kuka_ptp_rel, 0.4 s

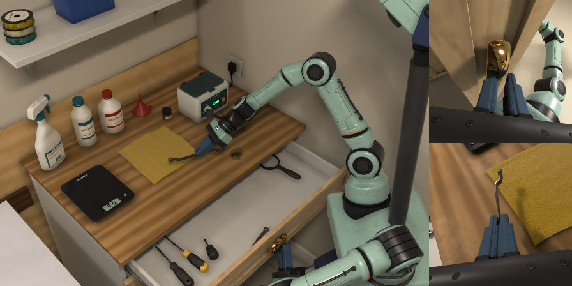R joints 22 18 -1 106 73 25 63, 474 -312 188, 70 29 -65, 38 -92 -1, 3. L joints 18 87 -3 100 67 99 48, 187 -21 18, 0 -88 48, -43 43 79, 15. Torso joints 276. Camera 414 917 1329, 0 -75 -67, -100 0 0

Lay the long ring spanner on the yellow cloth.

R: PTP_REL {A1 -7.97, A2 12.78, A3 -9.98, A4 -23.02, A5 -11.44, A6 -0.34, A7 24.70}
R: GRIP(0.1)
L: GRIP(0.1)
